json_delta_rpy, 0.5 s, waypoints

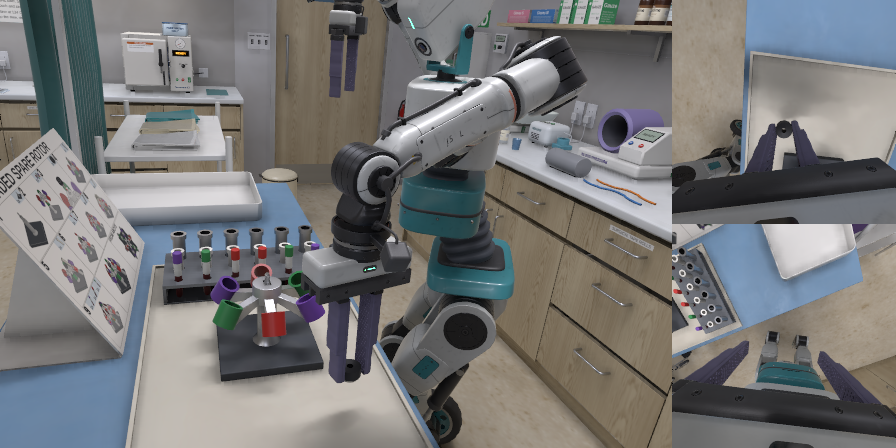R 299 58 351, 0 0 -100, 0 -100 0, 128. L 110 695 77, 0 1 -100, 70 71 0, 28. Base. Camera 13 1221 486, 22 -90 -37, -96 -26 6

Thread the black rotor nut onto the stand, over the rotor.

{"right": {"position": {"x": 0.3, "y": -0.2, "z": 0.0}}, "left": {"position": {"x": 91.7, "y": -56.6, "z": 66.2}, "rotation": {"roll": -0.2, "pitch": -0.1, "yaw": 11.8}, "grip": 0.15}}
